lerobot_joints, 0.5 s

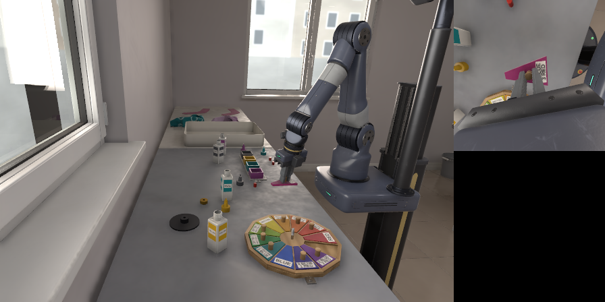R joints -24 23 117 -18 43 103, 352 81 109, 6 -20 -98, -91 -42 3, 14. Torso joints 501. Base. Camera 678 1009 531, -11 -94 -32, -99 10 3
{"j1.pos": -24.3, "j2.pos": 22.6, "j3.pos": 117.3, "j4.pos": -17.8, "j5.pos": 43.4, "j6.pos": 102.7, "grip.pos": 13, "t1.pos": 501.2, "forward.pos": 0.0, "left.pos": 0.0, "turn_left.pos": 0.0}

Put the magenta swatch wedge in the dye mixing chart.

{"j1.pos": -43.8, "j2.pos": 31.5, "j3.pos": 102.3, "j4.pos": -7.0, "j5.pos": 56.5, "j6.pos": 138.7, "grip.pos": 0, "t1.pos": 501.2, "forward.pos": 0.0, "left.pos": 0.0, "turn_left.pos": 0.0}
